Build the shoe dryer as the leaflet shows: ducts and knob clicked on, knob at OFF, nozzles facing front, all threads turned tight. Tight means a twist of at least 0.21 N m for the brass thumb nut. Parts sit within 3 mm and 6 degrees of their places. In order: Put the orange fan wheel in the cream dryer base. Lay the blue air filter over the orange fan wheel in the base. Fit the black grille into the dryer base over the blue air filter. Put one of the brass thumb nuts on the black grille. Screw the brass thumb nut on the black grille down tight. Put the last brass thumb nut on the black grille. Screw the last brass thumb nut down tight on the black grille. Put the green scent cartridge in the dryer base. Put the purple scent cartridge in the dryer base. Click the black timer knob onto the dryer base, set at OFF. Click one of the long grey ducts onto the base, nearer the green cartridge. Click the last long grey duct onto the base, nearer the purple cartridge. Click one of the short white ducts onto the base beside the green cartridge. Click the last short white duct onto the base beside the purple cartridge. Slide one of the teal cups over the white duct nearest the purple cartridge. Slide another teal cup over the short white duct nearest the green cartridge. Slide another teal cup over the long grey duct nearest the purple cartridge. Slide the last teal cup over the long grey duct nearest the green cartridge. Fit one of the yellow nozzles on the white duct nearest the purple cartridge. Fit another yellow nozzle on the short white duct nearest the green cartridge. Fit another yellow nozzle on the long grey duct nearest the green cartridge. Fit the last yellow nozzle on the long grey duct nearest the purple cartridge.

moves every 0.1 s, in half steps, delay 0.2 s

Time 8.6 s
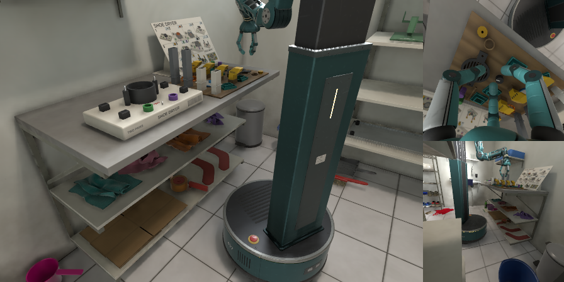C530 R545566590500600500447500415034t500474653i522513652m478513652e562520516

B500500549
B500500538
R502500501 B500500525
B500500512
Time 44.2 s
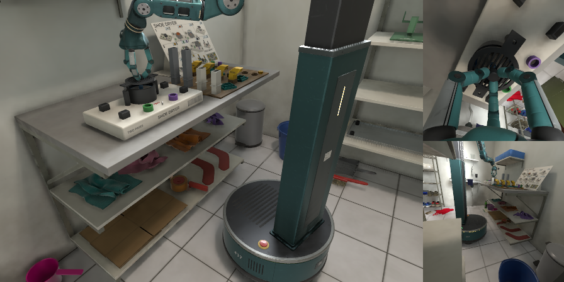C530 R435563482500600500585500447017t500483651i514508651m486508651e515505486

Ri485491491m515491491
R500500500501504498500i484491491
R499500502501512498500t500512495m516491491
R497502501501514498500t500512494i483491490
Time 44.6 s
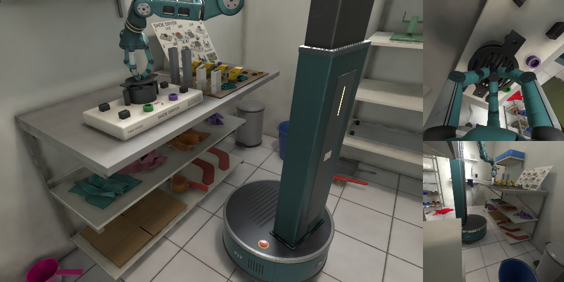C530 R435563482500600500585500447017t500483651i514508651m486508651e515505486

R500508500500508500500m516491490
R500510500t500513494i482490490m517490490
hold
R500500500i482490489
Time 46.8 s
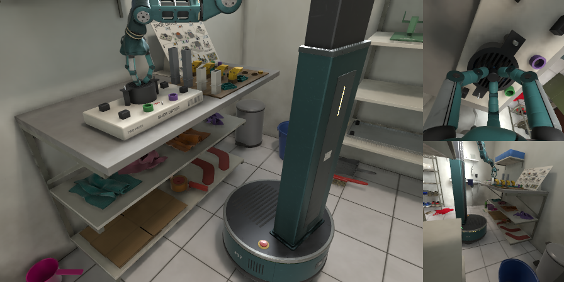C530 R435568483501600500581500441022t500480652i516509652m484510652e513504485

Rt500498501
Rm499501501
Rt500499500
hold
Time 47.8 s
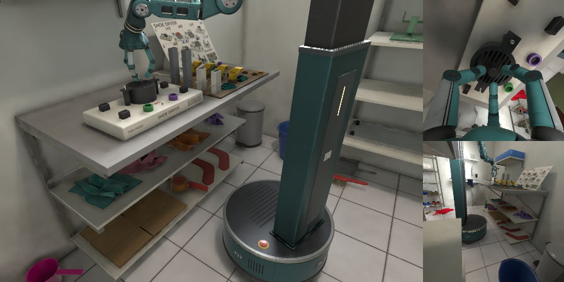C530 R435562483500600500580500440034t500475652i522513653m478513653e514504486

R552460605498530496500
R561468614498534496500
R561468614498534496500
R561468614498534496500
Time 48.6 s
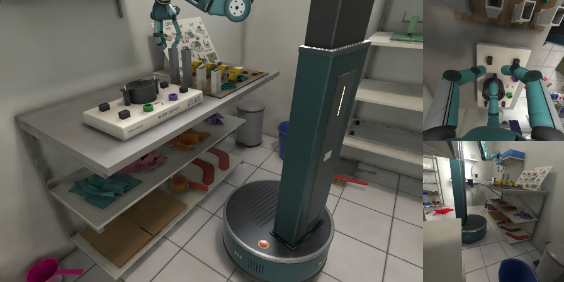C530 R458544526502600495548495412034t500475652i522513653m478513652e524511502

R560468616497534498500
R559468613497532498500
R559468613497532498500
R559466613497534498500
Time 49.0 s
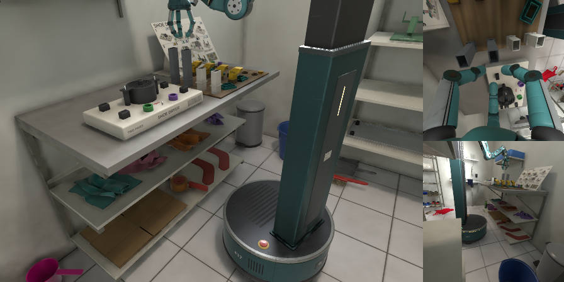C530 R471537550502600491524491403034t500475652i522513653m478513652e526511513

R561466614498534499500
R561468614498534499500
R561468614498532499500
R561466614496532500500
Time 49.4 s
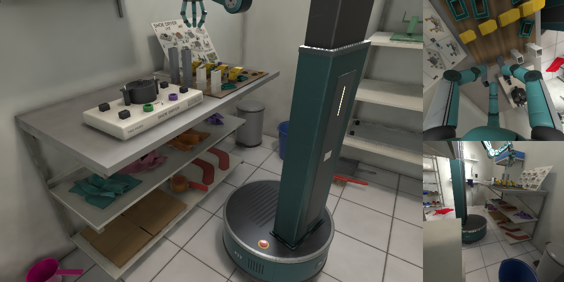C530 R483530575500599488500488401034t500475652i522513653m478513652e526506526

R559466613497534501500
R559468613497534501500
R560468612497534501500
R562466613497532501500
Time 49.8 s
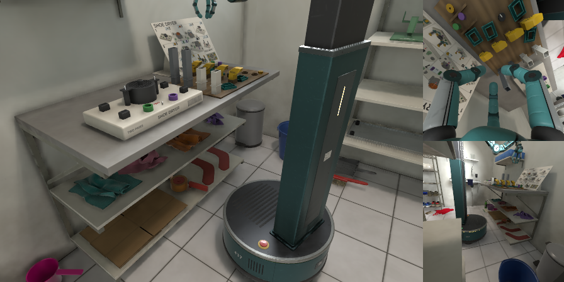C530 R496523599496599486475485404034t500475652i522513653m478513652e528498543

R561466614499532502500
R558468611499532502500
R554476601499530502500
R538504573500522500500
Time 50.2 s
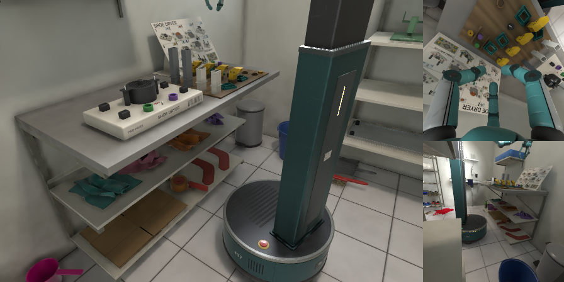C530 R509516623491598484453482414034t500475652i522513653m478513652e532483560

R520528542502514501500
R506526517
hold
hold
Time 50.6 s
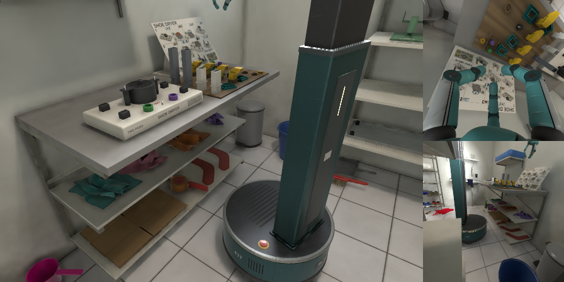C530 R517518637488598484441480422034t500475652i522513653m478513652e536467571

hold
R500502500
R500506500
R498514499e498514499
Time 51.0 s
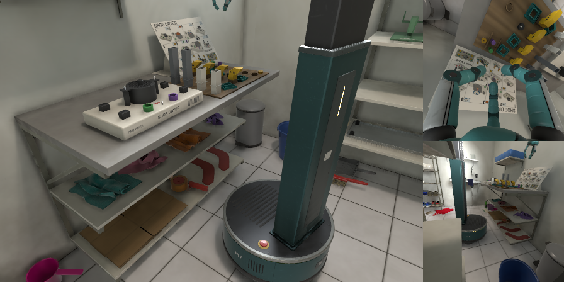C530 R516518637488598485441481421034t500475652i522513653m478513652e536467571

R498522499e498526499
R498530499e498534499
R500536500e500538500
R500546500e500542500
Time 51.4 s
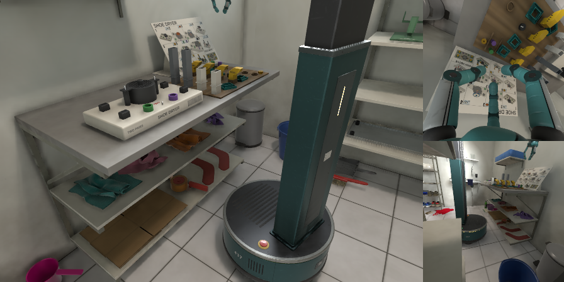C530 R516521637488598485441481421034t500475652i522513653m478513652e536470571

R502554501e500544500
R500552500e500544500
R500544500e500542500
R500540500e498542499
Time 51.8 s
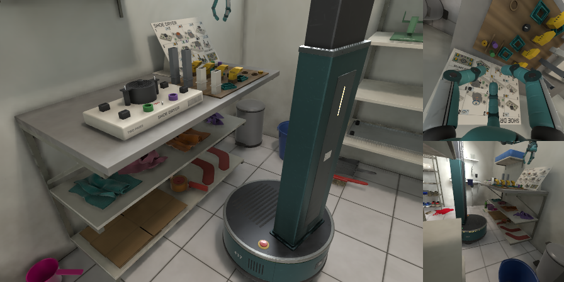C530 R516532637488598485441481421034t500475652i522513653m478513652e536478571

R500540500e500542500
R501542498e498542499
R500538500e498538499
R500538500e500538500
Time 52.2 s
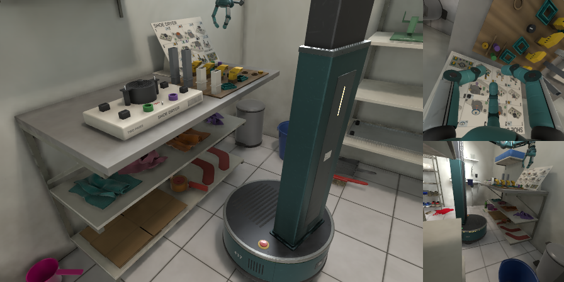C530 R516541637488598485441481421034t500475652i522513653m478513652e536487571

R500534500e500538500
R500536500e500538500
R500540500e498540499
R500542500e498540499
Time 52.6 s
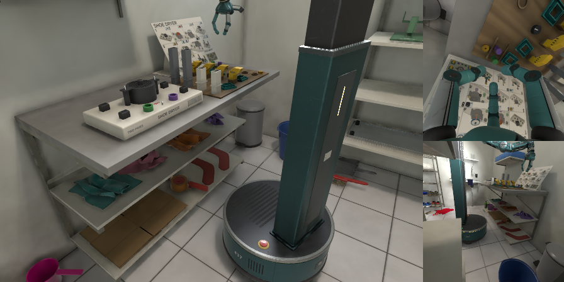C530 R516549637488598485441481421034t500475652i522513653m478513652e536496571

R500540500e498540499
R500538500e498540499
R500540500e498540499
R500538500e498540499
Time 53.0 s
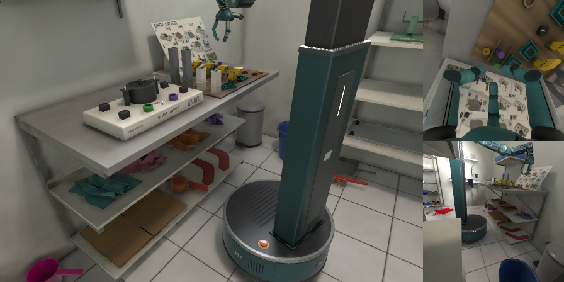C530 R516558637488598485441481421034t500475652i522513653m478513652e536504571

R500540500e498542499
R500540500e498542499
R500542500e498542499
R500542500e498542499
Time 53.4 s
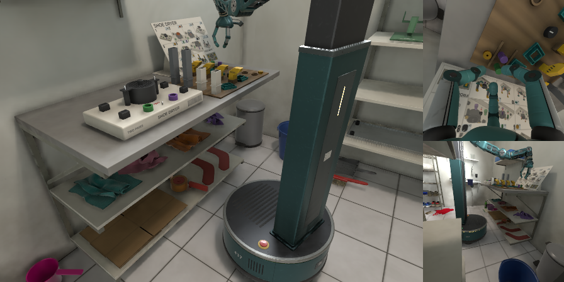C530 R516567637488598485441481421034t500475652i522513653m478513652e536513571

R500542500e498542499
R500540500e498542499
R500542500e498542499
R500540500e498542499
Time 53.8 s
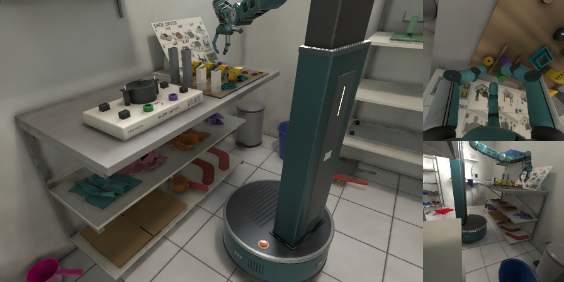C530 R516576637488598485441481421034t500475652i522513653m478513652e536522571

R500534500e500542500
R500524500e499534502
R500516500e498520499
Re498508499
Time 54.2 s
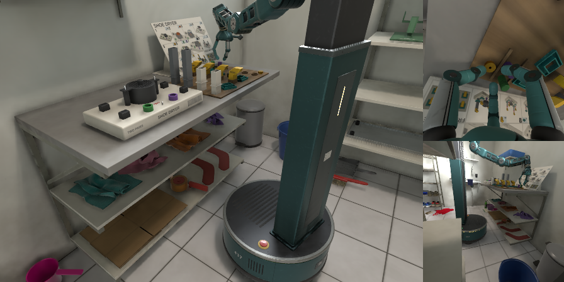C530 R516584637488598485441481421034t500475652i522513653m478513652e536531571

hold
hold
hold
R496518502
R495532504
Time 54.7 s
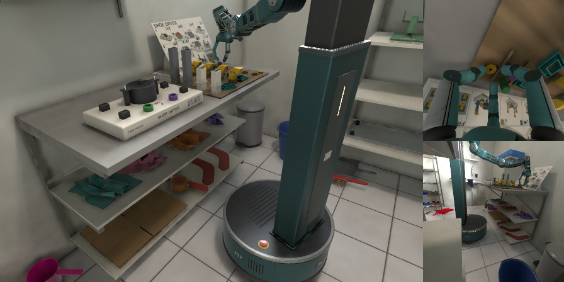C530 R516585637488598485441481421034t500475652i522513653m478513652e536534571

R496536502
R499530502
R500518500
R500506500
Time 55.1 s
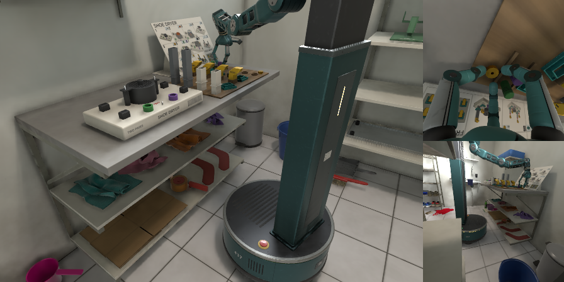C530 R516590638488598485441481421034t500475652i522513653m478513652e536533571

hold
hold
Rt500504501i496497500m504497500
R500502500498500499500
Rt500504500i495497500m505497500
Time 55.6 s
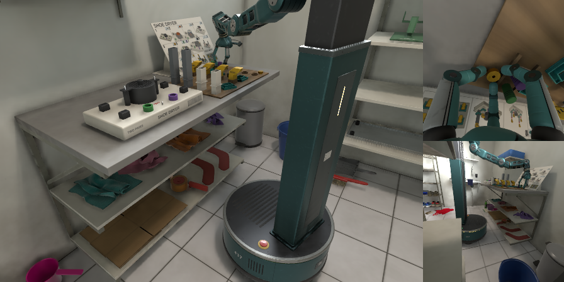C530 R516592638488598485441481421033t500476652i522513653m478513652e536533571

Rt500505500i495497500m505497500
Rt500502499i498499499m502499499
Rt500507497i492495495m508495495
R498504499t500512494i485491491m516491491
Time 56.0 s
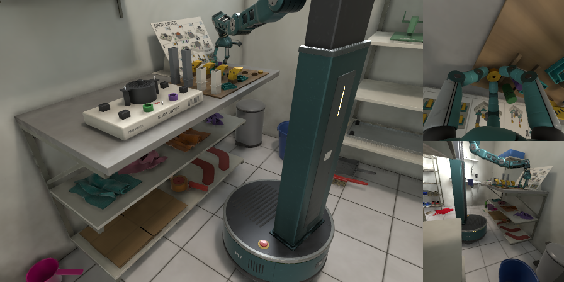C530 R516592638489598485441481422024t500480653i518510653m482510653e535532571

Rt500515492i481489489m519489488
Rt500514493i482490490m519489489
hold
hold
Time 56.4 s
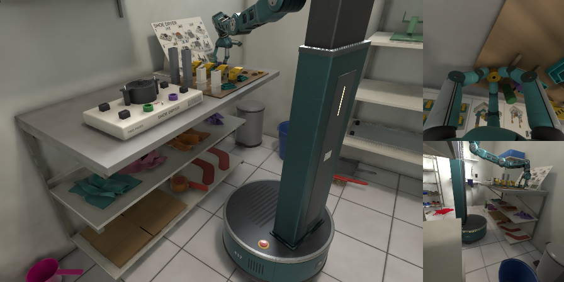C530 R516593638489598484441481422021t500482651i516509651m483510652e535532571

R500498500
R500492500e501496498
R500484500e501486498
R500474500e501474498
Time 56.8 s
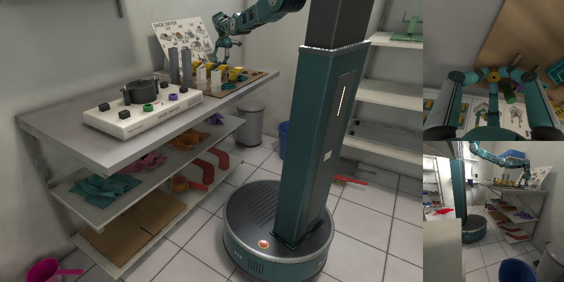C530 R515592638489598484441481422021t500482651i516509651m483510652e535532571

R501466498e501468498
R500458500e501462498
R500452500e500462500
R500456500e500464500
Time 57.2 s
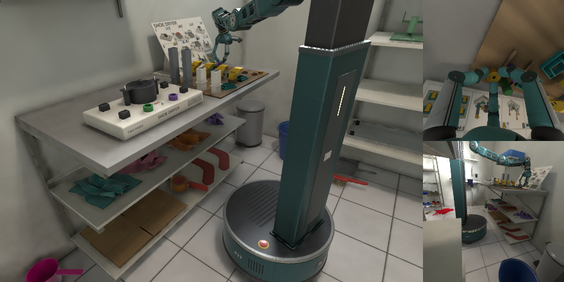C530 R515586638489598484441481422021t500482651i516509651m483510652e535528571

R500462500e501466498
R500464500e500464500
R500464500e500464500
R500464500e501464498
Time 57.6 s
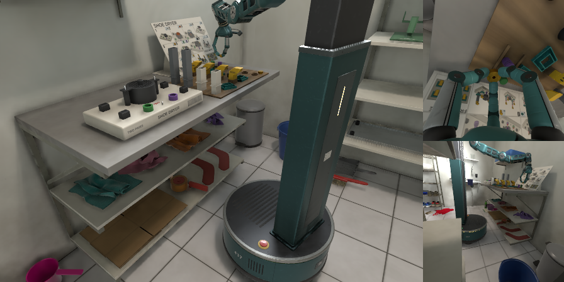C530 R515577638489598484441481422021t500482651i516509651m483510652e535520571

R500464500e501464498
R500464500e501464498
R500464500e501464498
R500466500e501464498
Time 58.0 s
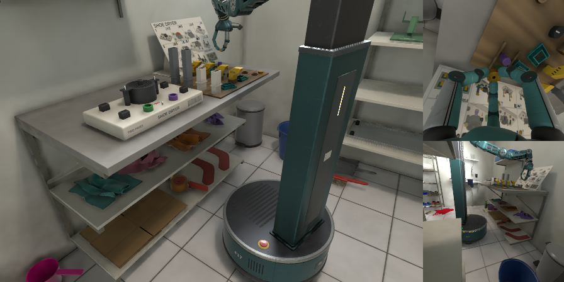C530 R515569638489598484441481422021t500482651i516509651m483510652e535512571

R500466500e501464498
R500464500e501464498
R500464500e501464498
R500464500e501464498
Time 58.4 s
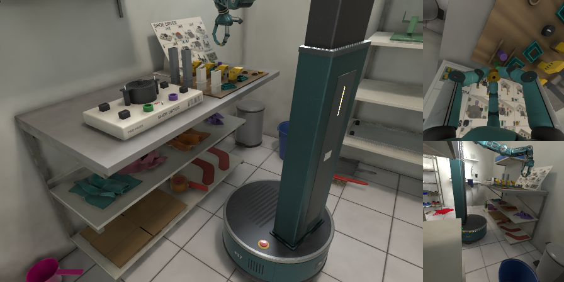C530 R515562638489598484441481422021t500482651i516509651m483510652e535504571

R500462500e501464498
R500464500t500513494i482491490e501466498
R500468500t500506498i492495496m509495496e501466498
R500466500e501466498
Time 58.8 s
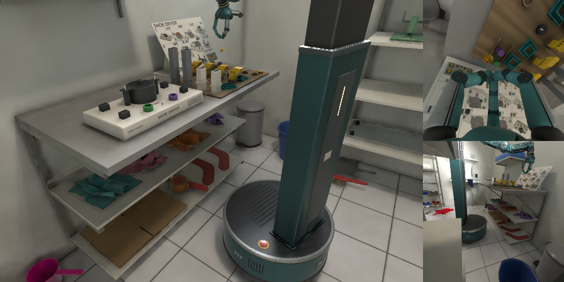C530 R515554638489598485441481422000t500491647i506504646m494504646e535496571

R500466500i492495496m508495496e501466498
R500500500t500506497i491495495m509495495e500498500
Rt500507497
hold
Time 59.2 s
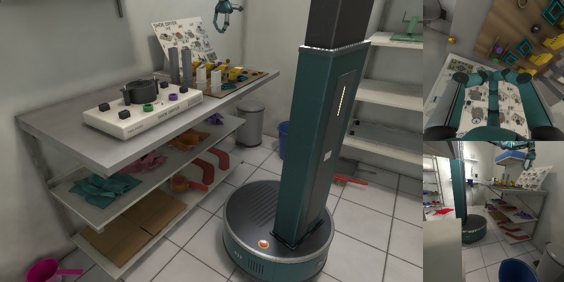C530 R515547638489598485441481421000t500492648i506504647m494504648e535489571

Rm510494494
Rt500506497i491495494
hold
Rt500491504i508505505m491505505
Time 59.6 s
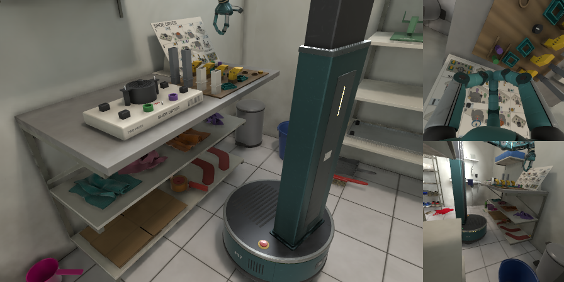C530 R515550638489598484441481422000t500492649i506504648m494503648e535491571

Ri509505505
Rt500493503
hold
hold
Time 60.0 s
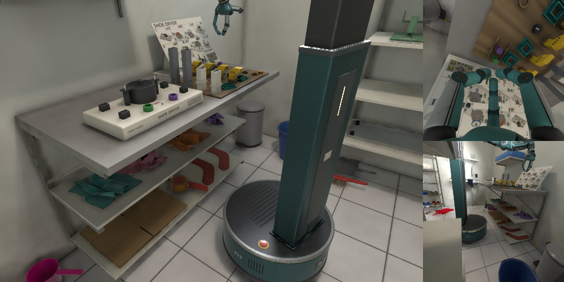C530 R515550638489598484441481422013t500485652i513507652m487507652e535491571

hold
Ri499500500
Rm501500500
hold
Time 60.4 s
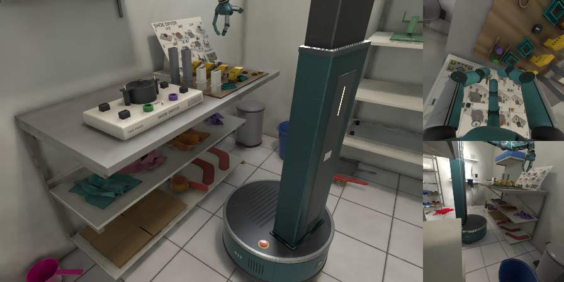C530 R516550638489598484441481422017t500484653i515509653m485508653e535491571

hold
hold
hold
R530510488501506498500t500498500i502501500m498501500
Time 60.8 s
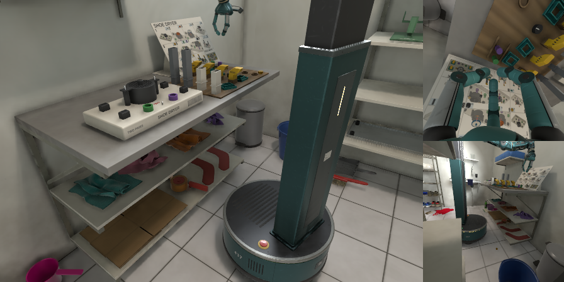C530 R515550638489598484441481422016t500484653i514508652m486508653e535491571

R565522473504514498500t500493500i507504500m493504500
R593534460504518498500t500487500i511506500m489507500
R605538455502520497500t500489500i510506500m490506500
R612540452502522497500
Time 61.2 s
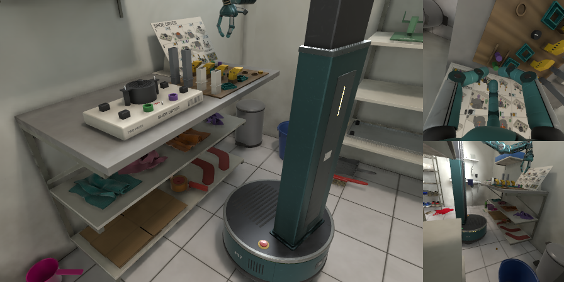C530 R524553634489599487436483425025t500479653i518510652m482510653e539501568

R611540454502522497500
R608540454502522497500
R608540454503522495500
R610540455503522495500
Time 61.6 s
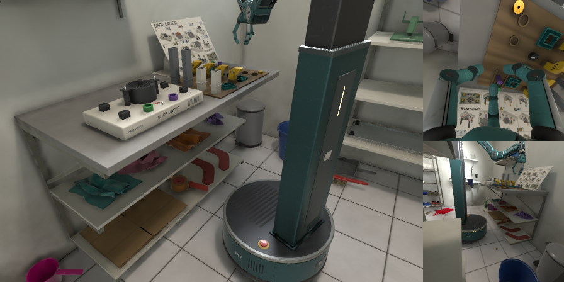C530 R548561625489599491424486436043t500470653i526515652m474515653e551520558

R610540455501522494500
R608540454501520494500
R608538454501520494500
R608538454503522495500
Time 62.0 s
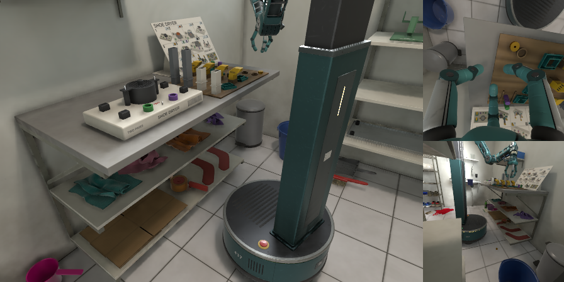C530 R571570615491600495415490449044t500470653i526515652m474515653e562530547

R608538454503522495500
R608540454501522494500
R608540454501522494500
R607542456501522494500
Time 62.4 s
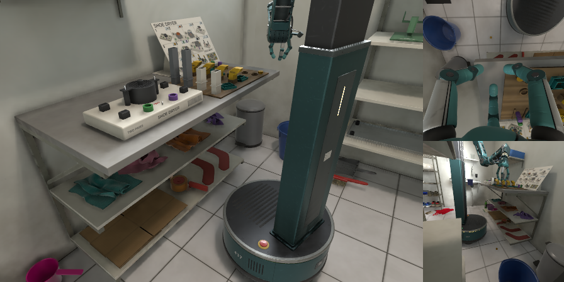C530 R595578605494600498407494463044t500470653i526515652m474515653e570536538

R602546456501520494500
R592558461501518494500
R579574468500516496500
R558590476500512496500
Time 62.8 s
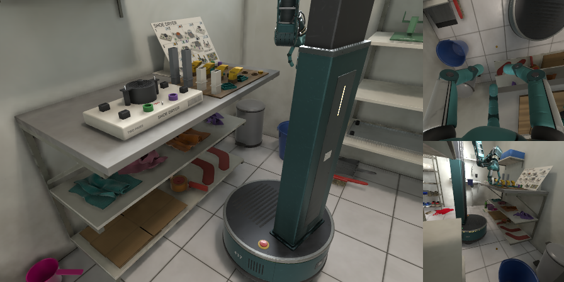C530 R617588596498600500402497478044t500470653i526515652m474515653e577539532

R537596485500508496500
R516584493
R504562498
R499532502
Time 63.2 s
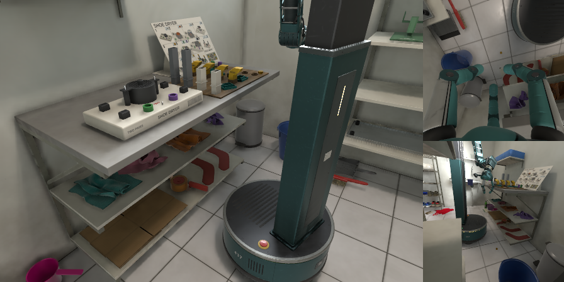C530 R629607591499600499401499486044t500470653i526515652m474515653e582538530

hold
R499500502
hold
hold
R498504499
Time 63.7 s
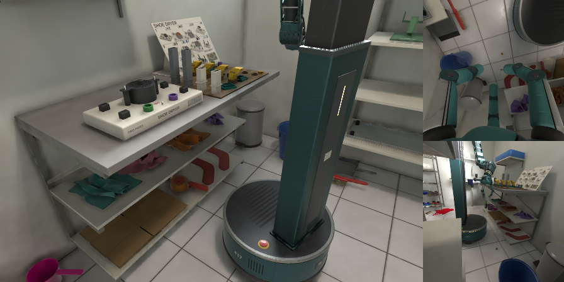C530 R629613591500600500401500486044t500470653i526515652m474515653e583538532

R500508500e499512497
R500516500e499520497
R500522500e499526497
R500528500e501530498
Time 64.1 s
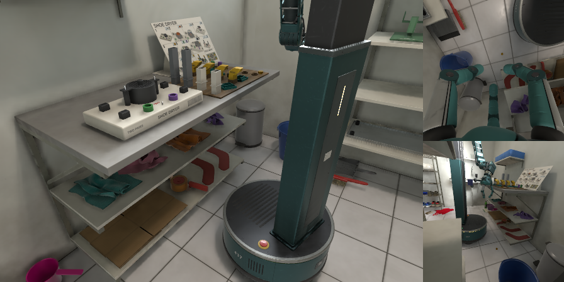C530 R629614591500600500401500486044t500470653i526515652m474515653e583538532

R500534500e501536498
R500540500e500540500
R500546500e500542500
R500552500e502542501
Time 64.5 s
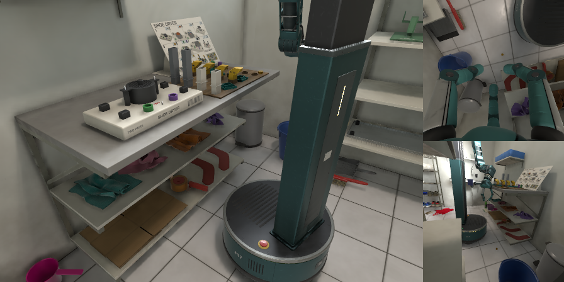C530 R629621591500600500401500486044t500470653i526515652m474515653e583545532

R500552500e502542501
R500546500e500542500
R500542500e500542500
R500540500e500542500
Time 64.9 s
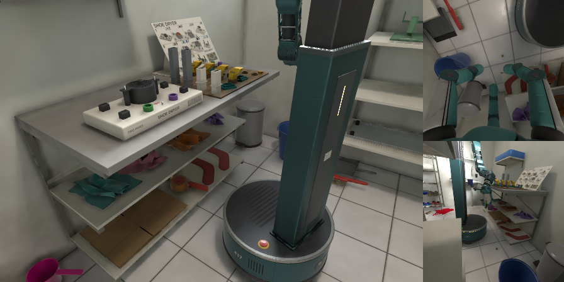C530 R629632591500600500401500486044t500470653i526515652m474515653e583554532

R500540500e500542500
R500542500e500542500
R500544500e500542500
R500540500e500542500
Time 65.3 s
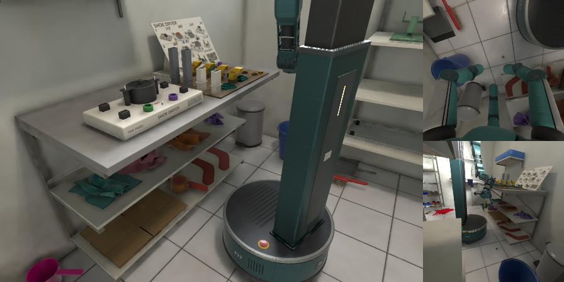C530 R629641591500600500401500486044t500470653i526515652m474515653e583563532

R500540500e500542500
R500542500e500542500
R500542500e500544500
R500542500e500544500
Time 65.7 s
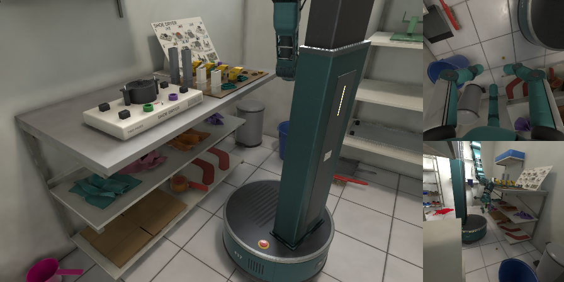C530 R629650591500600500401500486044t500470653i526515652m474515653e583572532

R500542500e501544498
R500544500e500544500
R500542500e500544500
R500544500e500542500
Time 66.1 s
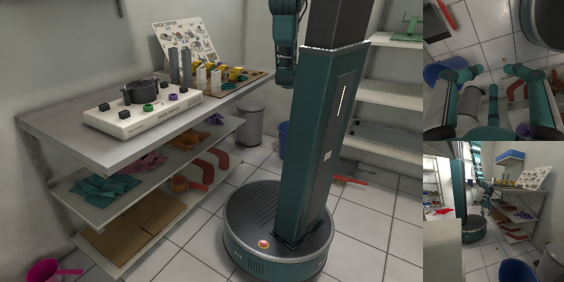C530 R629659591500600500401500486044t500470653i526515652m474515653e583581532

R500544500e500542500
R500540500e500544500
R500542500e500544500
R498542499e498544499
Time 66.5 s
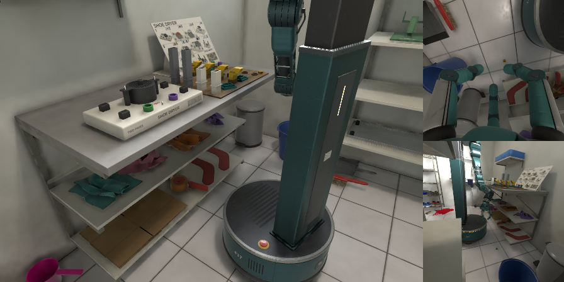C530 R629669591500600500401500486044t500470653i526515652m474515653e583590532

R500544500e500542500
R500542500e500542500
R500542500e500542500
R500542500e500542500
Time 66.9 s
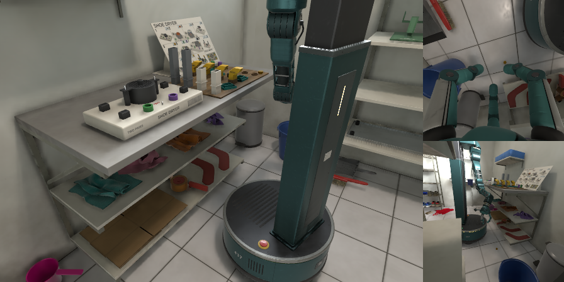C530 R629678591500600500401500486044t500470653i526515652m474515653e583600532

R500544500e500542500
R500542500e500542500
R500540500e500542500
R500540500e499542497
